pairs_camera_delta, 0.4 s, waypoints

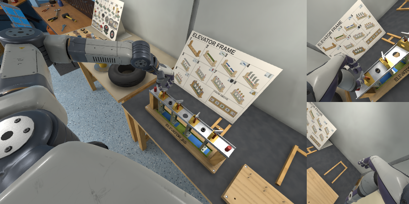R 580 131 80, 0 62 79, 56 -65 51, 96, tips 15 -12 123, 21 106 124, 4 106 125, -13 107 122, -28 104 102. L 52 -74 643, 0 62 78, -85 41 -33, 22, tips 15 -28 125, 24 -65 125, 6 -65 125, -10 -40 66, -22 -39 59. Base. Camera 701, 0 -62 -79

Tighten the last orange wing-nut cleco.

R: position x=+0 y=+0 z=+0 | L: position x=+1 y=+8 z=+12 rotation rx=+0.6 ry=-20.7 rz=-27.2 grip=-13 thumb thumb_x=+0 thumb_y=-8 thumb_z=+0 index index_x=+0 index_y=+7 index_z=+0 middle middle_x=+0 middle_y=+7 middle_z=+0 ring ring_x=+0 ring_y=+0 ring_z=+0 little little_x=+0 little_y=+0 little_z=-1 | base forward=+0 left=+0 turn_left=+0.0
